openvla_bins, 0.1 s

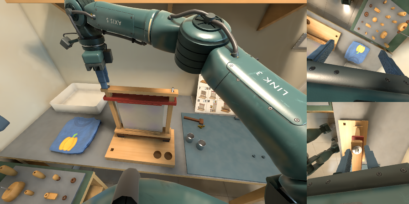R -180 -74 431, -1 75 66, -14 -65 74, 32. L -341 46 202, 0 75 66, -99 11 -13, 110. Base. Camera 608, 0 -75 -66

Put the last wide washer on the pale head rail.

128 125 126 128 128 128 74 128 128 128 128 128 128 255 128 128 128
